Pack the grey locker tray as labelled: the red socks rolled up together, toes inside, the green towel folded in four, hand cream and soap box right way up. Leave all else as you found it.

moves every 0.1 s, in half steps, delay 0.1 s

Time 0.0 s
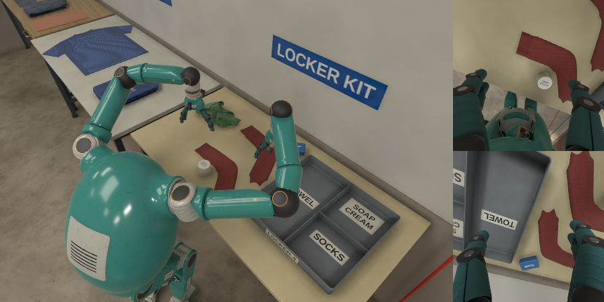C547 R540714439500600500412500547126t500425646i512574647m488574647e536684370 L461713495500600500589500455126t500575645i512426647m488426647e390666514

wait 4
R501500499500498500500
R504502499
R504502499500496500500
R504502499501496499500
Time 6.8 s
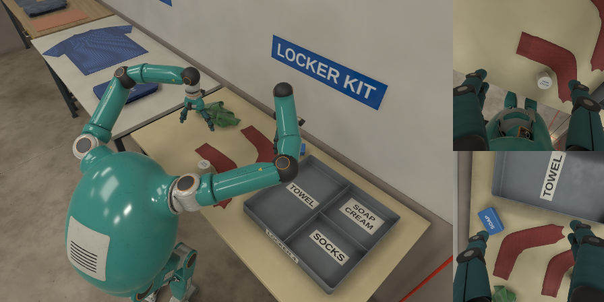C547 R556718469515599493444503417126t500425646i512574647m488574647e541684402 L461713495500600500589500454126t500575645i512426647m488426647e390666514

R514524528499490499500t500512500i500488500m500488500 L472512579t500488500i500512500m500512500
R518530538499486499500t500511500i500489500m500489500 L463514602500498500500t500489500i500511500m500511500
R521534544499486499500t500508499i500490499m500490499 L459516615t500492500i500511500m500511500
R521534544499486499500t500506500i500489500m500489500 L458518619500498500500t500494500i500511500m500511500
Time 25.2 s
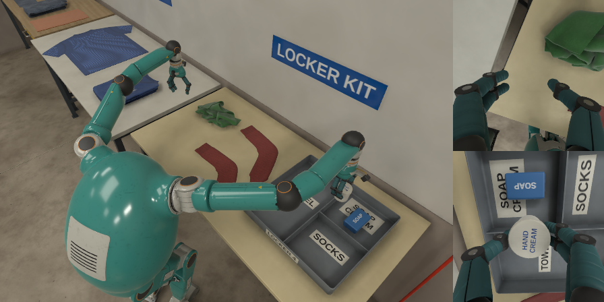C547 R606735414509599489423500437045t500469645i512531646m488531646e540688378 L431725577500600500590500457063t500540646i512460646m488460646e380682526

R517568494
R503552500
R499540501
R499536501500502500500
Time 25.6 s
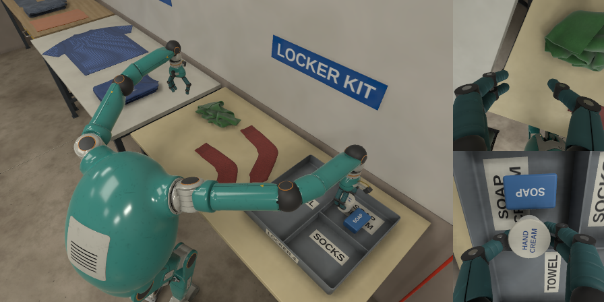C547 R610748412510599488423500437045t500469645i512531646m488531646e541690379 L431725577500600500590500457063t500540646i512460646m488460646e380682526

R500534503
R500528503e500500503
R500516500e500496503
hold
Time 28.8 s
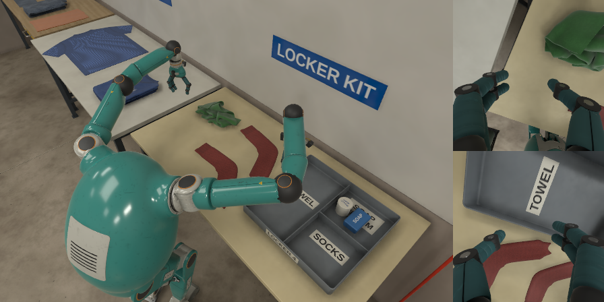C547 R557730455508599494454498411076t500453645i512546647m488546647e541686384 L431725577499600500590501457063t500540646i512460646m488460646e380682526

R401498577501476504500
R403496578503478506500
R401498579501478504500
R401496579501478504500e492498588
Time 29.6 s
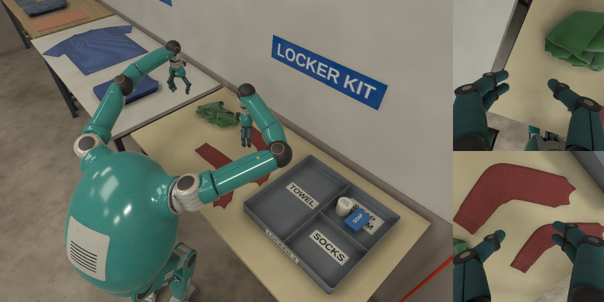C547 R514729489504600497486498401076t500453645i512546647m488546647e539685419 L431725577500600500590500457063t500540646i512460646m488460646e380682526

R403496578503478503500
R401496579503478503500
R403496575501478504500
R407496574501478504500e435494579
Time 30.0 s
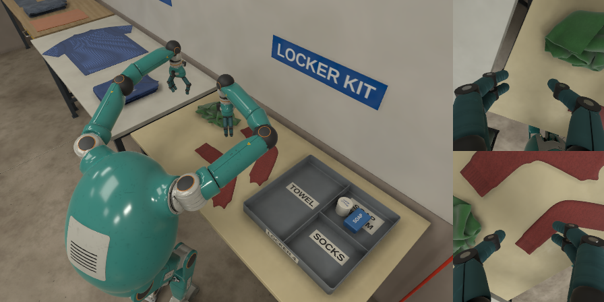C547 R493728506502600498503498400076t500453645i512546647m488546647e529685440 L431725577499600500590501457063t500540646i512460646m488460646e380682526

R420496564503482503500
R442498544503486503500
R463498528503492503500
R477500520501494501500
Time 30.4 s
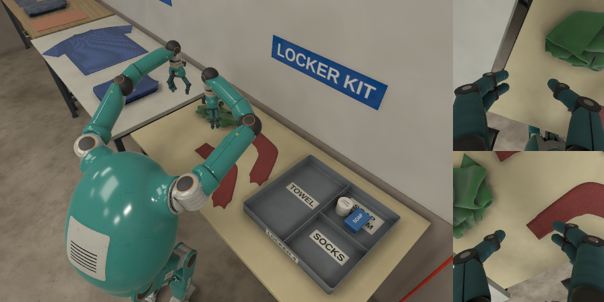C547 R477727518500600499516499401076t500453645i512546647m488546647e516685455 L431725577500600500590500457063t500540646i512460646m488460646e380682526

R484500513
R492500506
hold
hold
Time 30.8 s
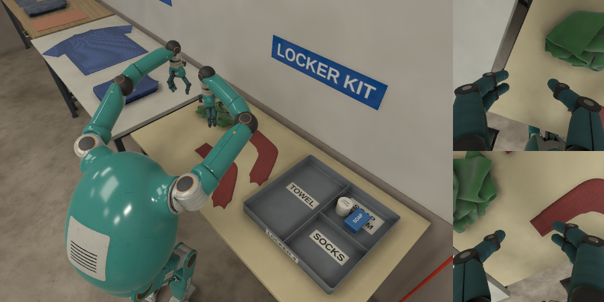C547 R474727520500600500518500402076t500453645i512546647m488546647e513685458 L431725577500600500590500457063t500540646i512460646m488460646e380682526

hold
B500500495
B501500485
B501500471
R501500501 B501500458
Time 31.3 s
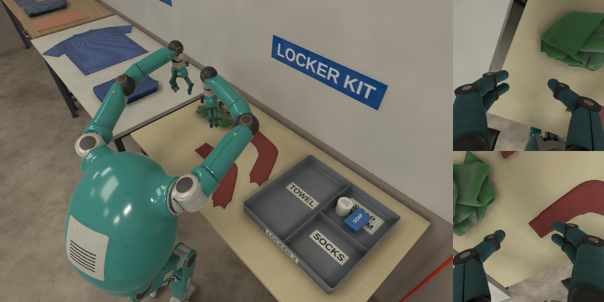C547 R478727518500600500515500401076t500453645i512546647m488546647e514685456 L436725577500600500589500455063t500540646i512460646m488460646e382682526

B502500447
B502500437
B502500430
B502500426
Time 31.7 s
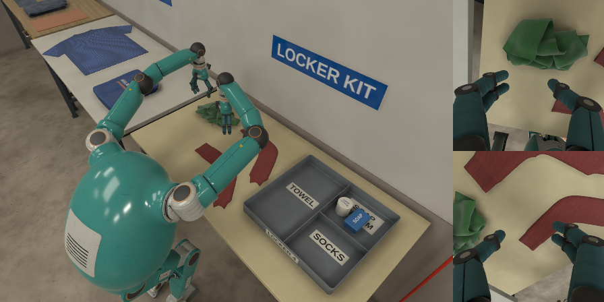C547 R497727504500600500498500400076t500453645i512546647m488546647e521685439 L465725569500600500580500440063t500540646i512460646m488460646e402682528

B503500425
B503501427
B502501431
B502500438
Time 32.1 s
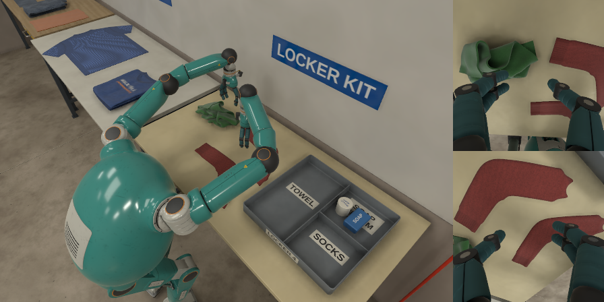C547 R517727481500600500476500403076t500453645i512546647m488546647e526685412 L501725551499600500565501424063t500540646i512460646m488460646e430682526

B502500446
B501500458
B501500471
B501500484
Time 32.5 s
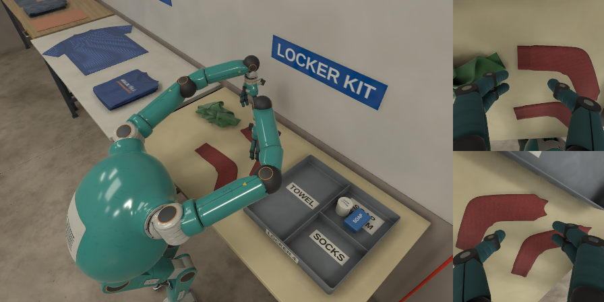C547 R528727464500600500462500408076t500453645i512546647m488546647e526685392 L522725535499600500553501415063t500540646i512460646m488460646e450682520

hold
hold
hold
hold
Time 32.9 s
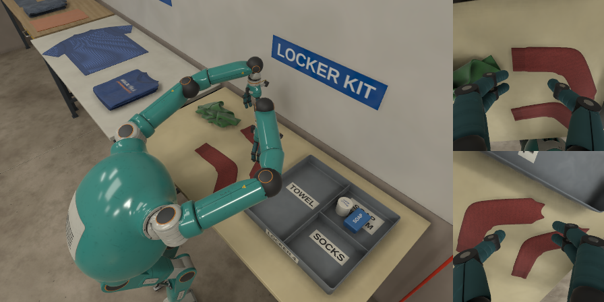C547 R529727462500600500460500408076t500453645i512546647m488546647e526685389 L525725533500600500552501414063t500540646i512460646m488460646e454682519

hold
R500526500t500504500i500496500m500496500 L500526500t500496500i500504500m500504500
R500554500t500512500i500488500m500488500 L500556503500498500500t500489500i500512500m500512500
R500580500t500512500 L500584506t500493499i500506500m500506500
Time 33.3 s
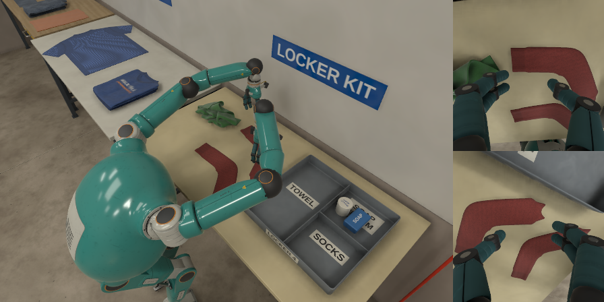C547 R529731462500600500460500408073t500455646i512545647m488544647e527685389 L525729533500600500552501414060t500539646i512462647m488462647e453683520

R500592500t500512500i500488500m500488500 L499596504499498499500t500498500i500502500m500502500
R500590500t500502500i500498500m500498500 L497594503499498499500t500499500i500501500m500501500
R500578500t500512498i500491499m500491499 L499580504t500488497i500509498m500509498
R500560497500498500500t500505500i500495500m500495500 L500562503500498500500t500497500i500503500m500503500
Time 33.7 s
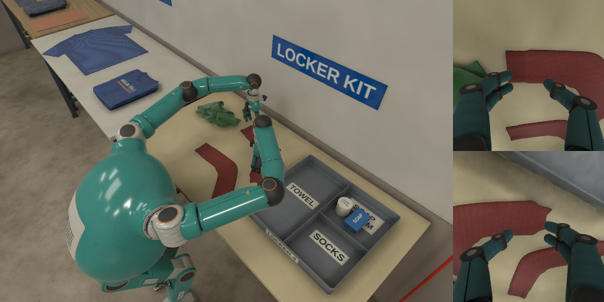C547 R529749462500600500460500408050t500466646i512533647m488533647e529695387 L524748534500600500553500415048t500533645i512467647m488467647e451692525

R500542497t500511498i500491499m500491499 L500544500t500493499i500506499m500506499
R500534500t500499500i500498500m500498500 L500534500t500487497i500511498m500511498
R499534501 L500534500t500502501i500500501m500500501
R499534501t500496501 L500534500
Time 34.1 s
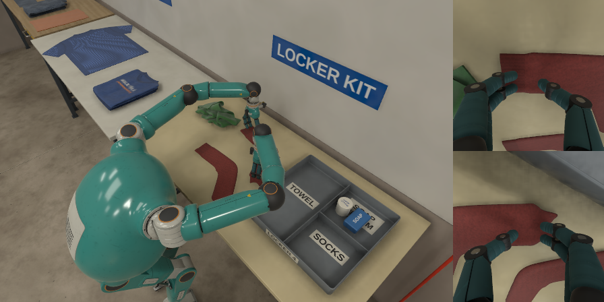C547 R529759461500600500461500408035t500474644i512526646m488526646e530700387 L524758535500600500554500416026t500520643i512477645m488477645e450697527

R500530500 L500532500
R501518499 L500518500
R501514499i500501501m500501501
R501514501500500500500i500502501
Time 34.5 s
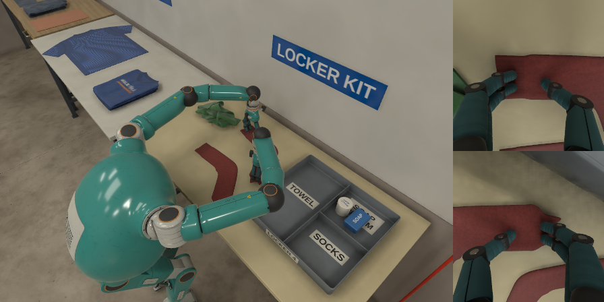C547 R529762461500600500461500408038t500472645i512527646m488527646e530703387 L524762534500600500554500416038t500529645i512473646m488473646e450700527

Rt500499501m500502501 Li500498500m500498500
R501514499
Rm500502501
Rt500500501i500501501m500500501 Lt500499500i500500501m500500501
R501512499t500504500i500497501m500496501 Lt500495500i500504501m500503501
R501508499t500505500i500496501 Lm500504501
Rt500505500m500496500 Lt500495500i500505500m500504500
R501508501t500505500i500495500m500495500 Lt500495500i500505500m500505500
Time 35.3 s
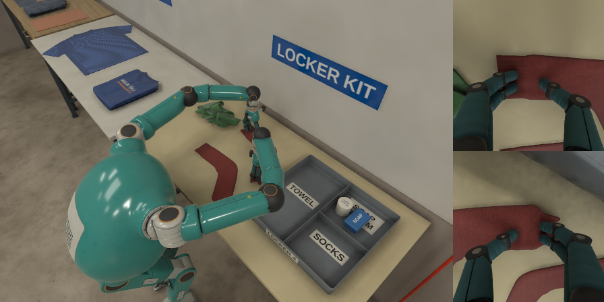C547 R529762461500600500461500408033t500475645i512525646m488525647e530703387 L524762535500600501554500416032t500525645i512476647m488475647e450700527

Rt500505500i500495500m500495500 Lt500495500i500505500m500505500
Rt500505500i500501500 Lt500495500i500505500
Rt500505500i500502500m500496500 Lt500495500i500504500m500504500
Rt500505500m500496500 Lt500495500i500504500m500504500
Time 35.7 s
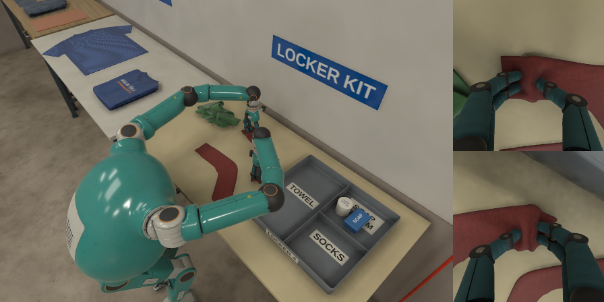C547 R529762462500600500461501408024t500480646i512521646m488520646e530703387 L524762534500600500554500416022t500520646i512481646m488480646e450700527

Rt500505500m500496500 Lt500495500i500504500m500504500
Rt500505500m500496501 Lt500495500i500504501m500504501
Rt500505500m500496501 Lt500495500i500504501m500504501
Rt500505500m500496500 Lt500495500i500504501m500504501
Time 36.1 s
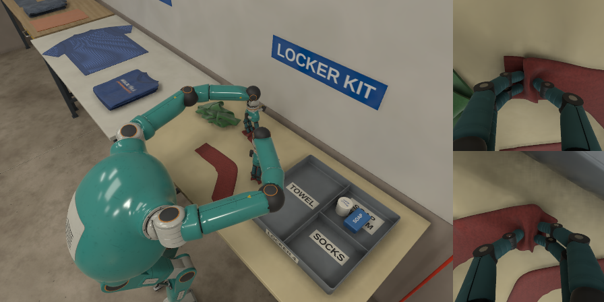C547 R529762462500600501461501408018t500484646i512522646m488516647e530703387 L524762534500600500554500416013t500515646i512486646m488485646e450700527

Rt500505500m500495500 Lt500494500i500505500m500505500
Rt500506500m500495500 Lt500494500i500506500m500505500
Rt500503500m500495500 Lt500494500i500506500m500505500
Rt500500499m500495500 Lt500498499i500505500m500505500
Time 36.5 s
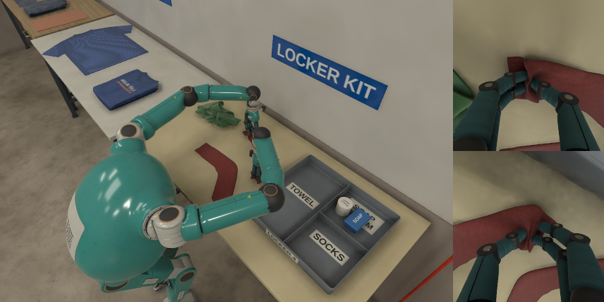C547 R529762462500600501461501408011t500489646i512523646m488511647e530703387 L524762534501600500554500416003t500511646i512491647m488490647e450700527

Rm500495500 Li500506500m500505500
Rt500499500m500495500 L499508504t500500499i500506500m500506500
R500486500m500495500 L500486500i500506500m500506500
R500456506m500495500 L500456494m500506499
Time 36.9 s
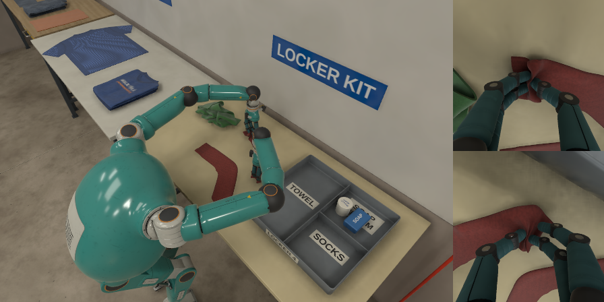C547 R529762461500600500461500408010t500487645i512523646m488506647e530703387 L524761534500600500554500416000t500512646i512496647m488495647e450700527

R492428503500498500500m500495500 L487428482500498500500t500490496i500507496m500506497
R479416496500496500500t500509497i500494499m500494497 L467416468500496500500t500479490i500515491m500513492
R460434480500492500500t500501500i500500501m500499500 L445434456500492500500t500470483i500522487m500520488
R446466466500488500500t500505500i500496500m500499500e503474472 L424466446500488500500t500471483i500522487m500521488e431462541
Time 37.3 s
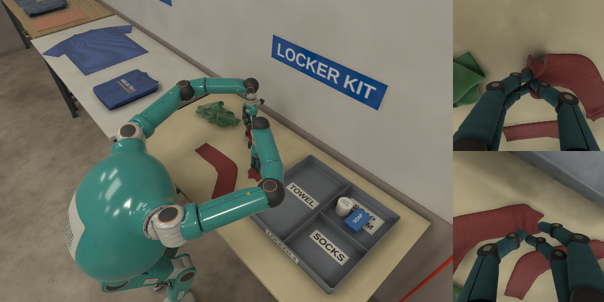C547 R526747461500600500463500407003t500491645i512521646m488500646e529696387 L520747529501600500555500417000t500510646i512498647m488497646e447693529

R442490456500486500500t500503501i500496501m500503501 L409492441499486501500
R439498453499486501500t500504500i500495500 L405498437499486501500
R436502453499486501500t500503500i500495500m500502500 L404502438500486503500
R436504453500484500500i500495500 L405502439499486501500
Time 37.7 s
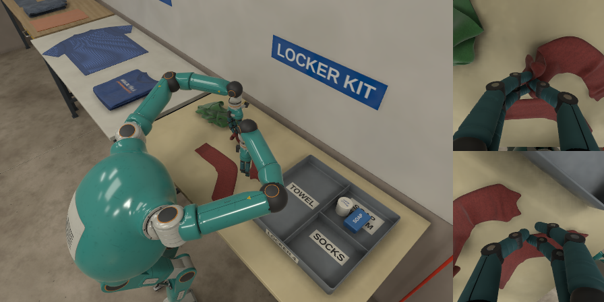C547 R513745452500600500473500404000t500493646i512517647m488504647e530693380 L501744516501600501563500423000t500509645i512498647m488497646e431687538

R436508456500486500500i500495500 L408508442499488501500
R436518459499490501500i500495500 L411518448499490501500m500520488e451496516
R435532463499494501500i500495500 L418534458497494503500e455500514
R435542469499496501500i500495500 L425544465e459504513
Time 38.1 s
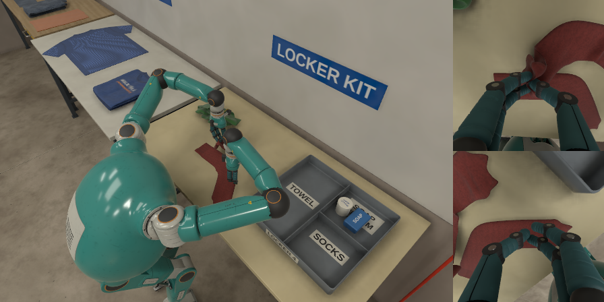C547 R499748442500600501482501402000t500494646i512512647m488504647e531693375 L482747504501600501569500428000t500509645i512498647m488498646e419685542

R443546475i500495500 L441546475499498501500
R456546479i500495500 L456546485
R476542484t500507497i500495498m500495498e500518506 L472544494
R491540489t500513493i500492496m500490495e501516499 L486540503
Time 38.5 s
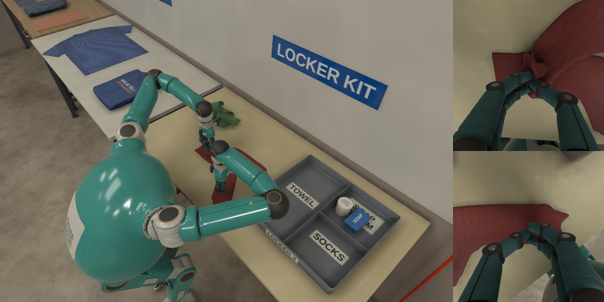C547 R487757437500600500483500401000t500494646i512506647m488504647e532697376 L470757499501600500570500429000t500509645i512498647m488498646e412687544

R499528493500500500500t500515492i500491495m500488494 L494526506
Rt500511494i500493496m500490495 L497512503
Rt500513493i500492496m500488494
Rt500522486i500485492m500481490
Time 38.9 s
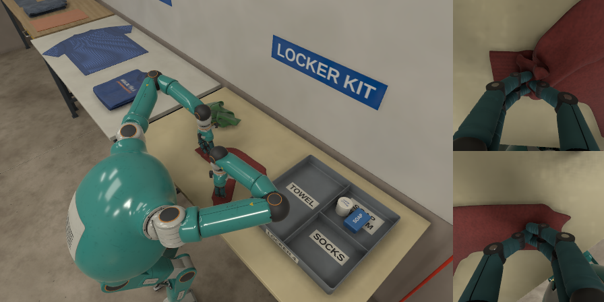C547 R487762436500600500483500401000t500500643i512504645m488502646e532699376 L469761500501600500570500429000t500509645i512498647m488498646e411689545

Rt500525484i500483491m500478488
hold
Rt500522485
Rm500481489
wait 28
R500498500t500521486
R501490501t500509493i500494496m500493495
R503468503500498500500t500482502i500517502m500518502
R510450510500494500500t500461503i500530503m500534502
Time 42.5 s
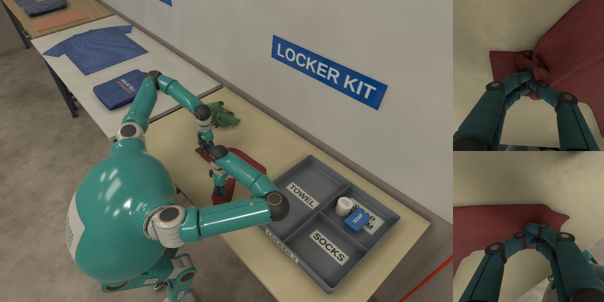C547 R487760436500600500483500401000t500500643i512504645m488501645e532699376 L469761500501600500570500429000t500509645i512498647m488498646e411689545

R538452532500476500500i500535502m500539501
R565464556500458500500t500470501i500526500m500529500
R579478568500450500500
R581486572500448500500
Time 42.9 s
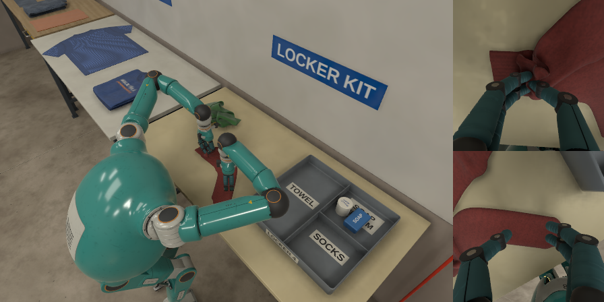C547 R497751444500600500505500400059t500462646i512538647m488538647e531695377 L469761500501600500570500429000t500509645i512498647m488498646e411689545

R582490573500446500500e492500542
R582492573500446497500i500501500
R579492571501448499500
R574494565501450499500
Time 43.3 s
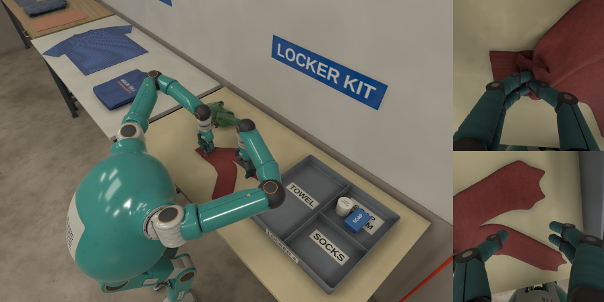C547 R515748460500600500543500410066t500457646i512541646m488541647e530696386 L469761500501600500570500429000t500509645i512498647m488498646e411689545

R558494549501462499500
R538496532501476499500
R518498518501488499500
hold
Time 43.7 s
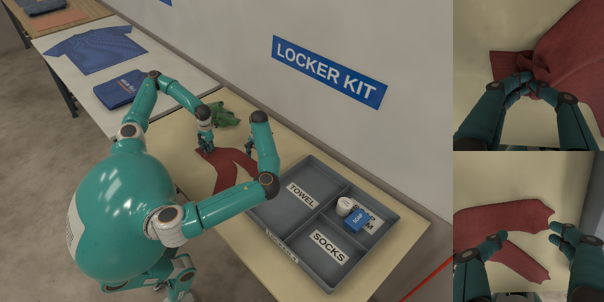C547 R526747469499600500563500423067t500457646i512541646m488541647e527697395 L469761500501600500570500429000t500509645i512498647m488498646e411689545

hold
hold
hold
hold
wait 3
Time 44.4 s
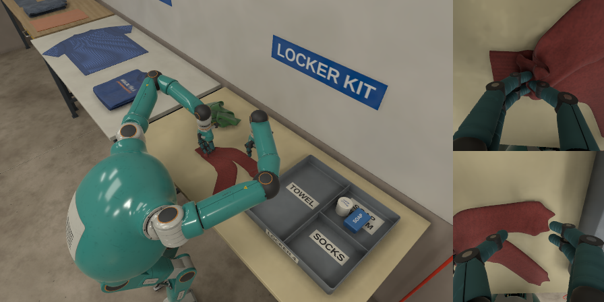C547 R526747470500600500564500423067t500457646i512541646m488541647e526697395 L469761500501600500570500429000t500509645i512498647m488498646e411689545

R500502500t500501500i500499500m500499500
R501514501t500505500i500495500m500495500
R503526503
R503538503t500505500i500495500m500495500
R501544501t500505500i500495500m500495500
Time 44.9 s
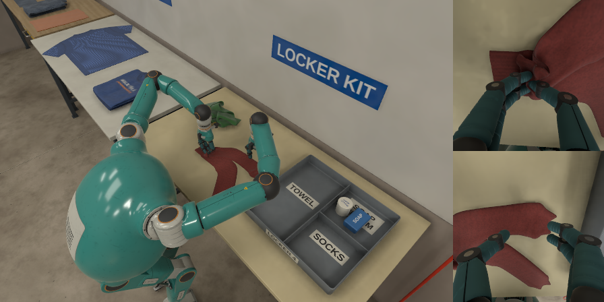C547 R526751470500600500564500423059t500461646i512537646m488537647e527698395 L469761500501600500570500429000t500509645i512498647m488498646e411689545

R501546501t500505500i500495500m500495500
R501540501t500505500i500495500m500495500
R500534500t500505500i500495500m500495500
R500524500t500505500i500495500m500495500
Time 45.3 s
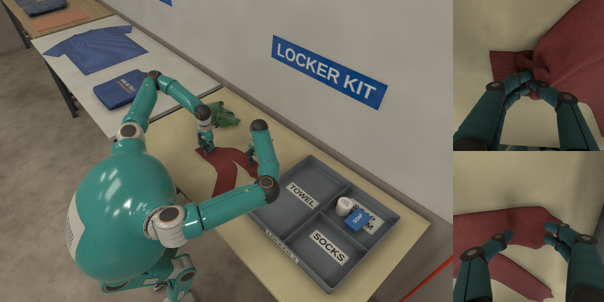C547 R526760470500600500564500423048t500467646i512532646m488532647e527703395 L469761500501600500570500429000t500509645i512498647m488498646e411689545

R500516500t500505500i500495500m500495500
R501510501t500506500i500495500m500495500
Rt500506500i500495500m500495500
R500510500t500506500i500495500m500495500
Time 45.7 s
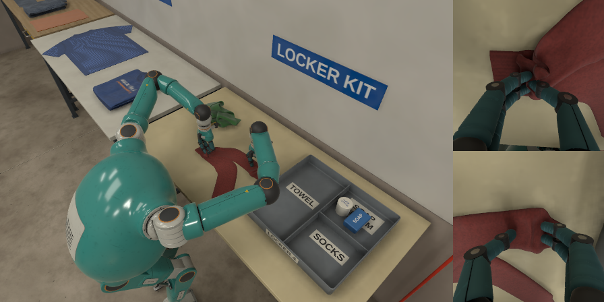C547 R526762470500600500564500423038t500472646i512527646m488527646e527705395 L469761500501600500570499429000t500509645i512498647m488498646e411689545

Rt500506500i500496500m500495500
Rt500506500i500496500m500495500
Rt500505500i500496500m500496500
Rt500505500i500496501m500496501
